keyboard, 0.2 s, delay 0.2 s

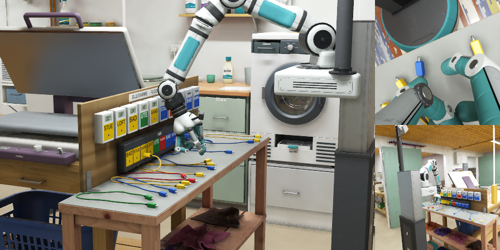R 46 482 2123, 46 88 -9, -86 47 18, 39, tips 0 28 100, 19 -6 146, 16 22 108, -16 22 108, -20 -6 147. Base. Camera 562, 0 18 98, 100 0 0

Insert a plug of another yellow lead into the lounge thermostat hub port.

> a6 f14 s18 e3 l1 x1
